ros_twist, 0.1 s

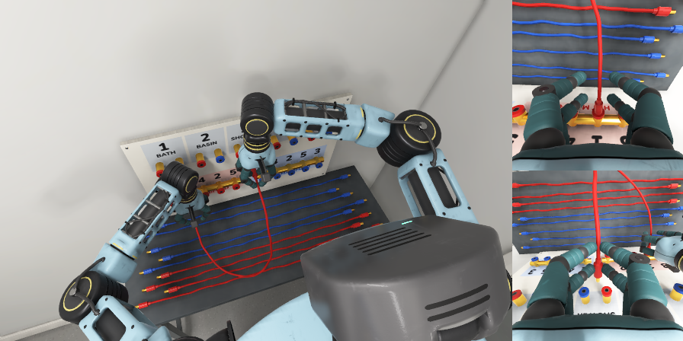R 461 13 336, 0 0 -100, 4 100 0, 2, tips 19 -8 132, 19 10 132, -19 12 131, -19 -11 131. L 503 199 152, 6 1 -100, -4 100 0, 30, tips 19 23 131, 19 -23 131, -19 -23 131, -19 23 131. Base. Camera 53 144 970, 55 -18 -82, -29 -96 1

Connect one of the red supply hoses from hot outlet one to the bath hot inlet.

right_twist: {linear: {x: 0.000, y: 0.000, z: 0.000}, angular: {x: 0.00, y: 0.00, z: 0.00}}
right_gripper: {position: 0.000}
right_thumb: {thumb_x: 0.000, thumb_y: 0.000, thumb_z: 0.000}
right_index: {index_x: 0.000, index_y: 0.000, index_z: 0.000}
right_middle: {middle_x: 0.000, middle_y: 0.000, middle_z: 0.000}
right_ring: {ring_x: 0.000, ring_y: 0.000, ring_z: 0.000}
left_twist: {linear: {x: -0.213, y: 0.013, z: 0.092}, angular: {x: 0.01, y: 0.11, z: 0.06}}
left_gripper: {position: 0.028}
left_thumb: {thumb_x: 0.000, thumb_y: 0.000, thumb_z: 0.000}
left_index: {index_x: 0.000, index_y: 0.000, index_z: 0.000}
left_middle: {middle_x: 0.000, middle_y: 0.000, middle_z: 0.000}
left_ring: {ring_x: 0.000, ring_y: 0.000, ring_z: 0.000}
cmd_vel: {linear: {x: 0.000, y: 0.000}, angular: {z: 0.00}}
